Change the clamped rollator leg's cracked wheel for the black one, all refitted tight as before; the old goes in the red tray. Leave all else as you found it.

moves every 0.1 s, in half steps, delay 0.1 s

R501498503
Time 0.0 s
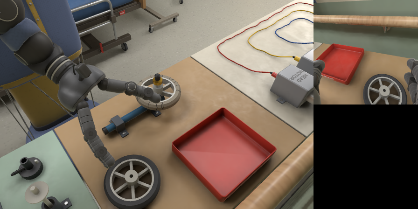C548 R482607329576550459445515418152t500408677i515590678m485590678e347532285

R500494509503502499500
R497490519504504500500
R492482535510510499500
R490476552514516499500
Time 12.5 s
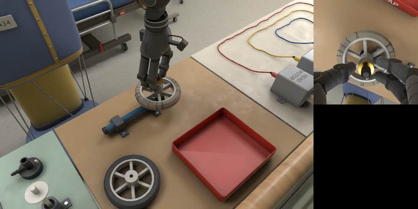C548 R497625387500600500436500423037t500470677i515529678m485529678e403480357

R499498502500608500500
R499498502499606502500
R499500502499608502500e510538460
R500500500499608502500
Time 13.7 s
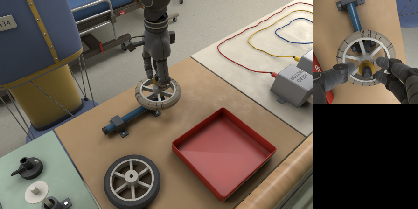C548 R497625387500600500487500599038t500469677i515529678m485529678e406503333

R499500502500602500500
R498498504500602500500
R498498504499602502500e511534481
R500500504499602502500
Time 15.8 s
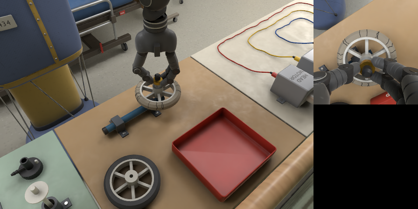C548 R496625387500600500597500525018t500479676i515520678m485519677e407506330

R501496503500396500500t500514494i500488496m500492497e495466527
R501496503500396500500t500513495i500489496m500493497
R501496503501396498500t500511496i500490497m500494498e495466527
R501496503501396498500i500491497m500494498
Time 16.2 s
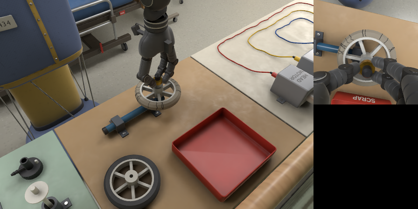C548 R497625387499600500554500584018t500479676i515520678m485519677e405499336

R501496503500396500500
R500498504498398499500t500510496m500494498e497468535
R500498504500398500500
R500496504500396500500e494466536
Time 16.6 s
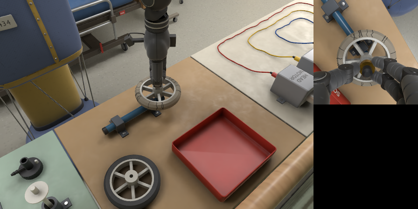C548 R497625387500600500482500598019t500478676i515520678m485519677e404492343

R499496502500394500500t500512496
R498496504501392498500t500513495i500490496m500493498e494466540
R498496504501392498500
R498496504500392500500
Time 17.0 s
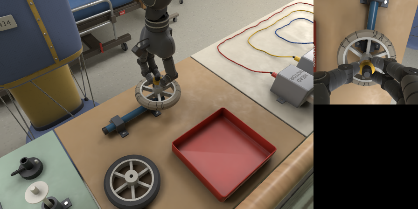C548 R497625387500600500419500558019t500478676i515519678m485519677e403484351

R498496504500392500500e500470546
R499496502500392500500
R497496501501392498500e496470548
R497496501501392498500
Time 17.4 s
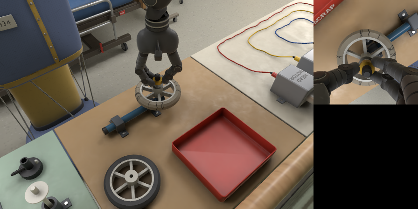C548 R497625388499600500401499483019t500478676i515520678m485519677e403478362

R497494501500392500500
R497496501500392500500
R499496502501392498500e501478557
R499494502501392498500
